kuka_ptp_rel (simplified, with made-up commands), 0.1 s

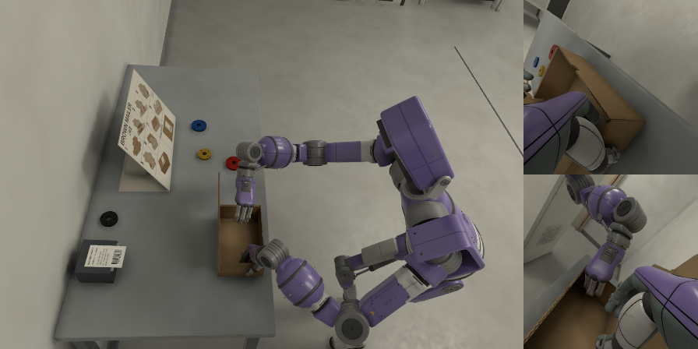R joints 85 23 -33 74 83 -85 -63, 597 -65 910, 14 19 -97, -3 98 19, 34, tips 15 22 124, 21 71 125, 3 71 125, -12 71 122. L joints 78 29 -48 92 56 -79 -57, 574 97 814, 38 27 -89, 2 96 29, 4, tips 14 -39 123, 16 -58 124, 4 -57 123, -13 -54 120. Torso joints 375. Base. Camera 684 690 2054, -11 -63 -77, -99 4 11

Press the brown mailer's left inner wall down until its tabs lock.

R: PTP_REL {A1 0.32, A2 -3.16, A3 0.60, A4 -3.85, A5 1.11, A6 1.60, A7 -1.11}
R: GRIP(36.6)
L: GRIP(0.0)
